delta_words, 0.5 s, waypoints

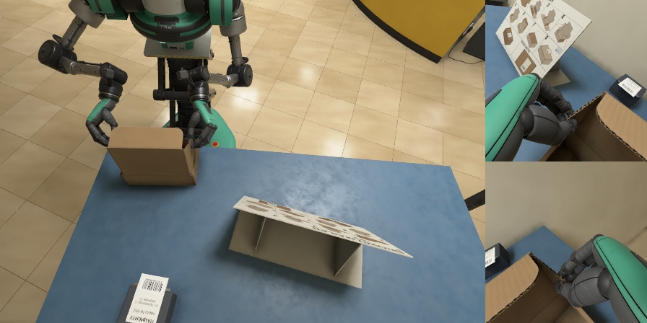R -379 669 468, 46 57 -68, -83 -1 -56, 0, tips 17 38 124, 20 52 125, 5 50 124, -12 48 121, -28 49 109. L -129 669 472, -45 57 -69, -83 0 55, 0, tips 16 -38 124, 20 -52 125, 4 -50 124, -12 -45 121, -28 -49 110. Base. Camera 1631, 4 85 52, 100 -4 0

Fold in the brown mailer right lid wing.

R right 18 down 16 away 16 tipnear 2 cw 4 tipright 2t498518493i500489496m500497499r500498499l500501500 L left 20 down 15 away 14 tipnear 2 ccw 6 tipleft 1 open 1t500481493i500511495m500503498r500501500l500500500 B500500500
